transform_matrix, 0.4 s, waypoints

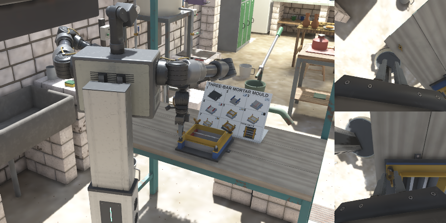R 312 -258 971, 0 0 -100, 100 -8 0, 21. L 399 199 1074, 0 0 -100, 31 -95 0, 20. Base. Camera -1410 -478 1933, 89 15 -43, 18 -98 1
right matrix: 0.084 0.996 -0.001 0.312 0.996 -0.084 0.002 -0.258 0.002 -0.001 -1.000 0.971; gripper: 0.021
left matrix: 0.951 0.311 0.001 0.399 0.311 -0.951 0.001 0.199 0.001 -0.001 -1.000 1.074; gripper: 0.020
base: 0.000 0.000 0.000

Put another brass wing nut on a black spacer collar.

right matrix: 0.084 0.996 -0.001 0.312 0.996 -0.084 0.002 -0.257 0.002 -0.001 -1.000 0.960; gripper: 0.000
left matrix: 0.953 0.301 -0.004 0.399 0.301 -0.953 -0.002 0.199 -0.005 0.001 -1.000 1.073
